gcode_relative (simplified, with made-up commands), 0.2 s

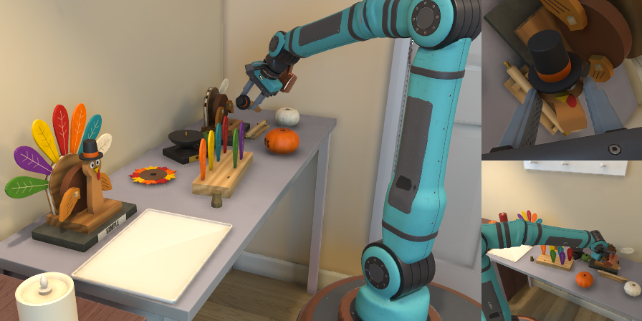R 570 -377 131, 55 -20 -81, 75 -32 59, 43. Base. Camera 109 1137 556, 28 -88 -37, -95 -31 2

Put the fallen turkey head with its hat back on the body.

G91 G1 X9.6 Y-1.7 Z14.4 A9.5 B-5.6 C-7.3 S33.1
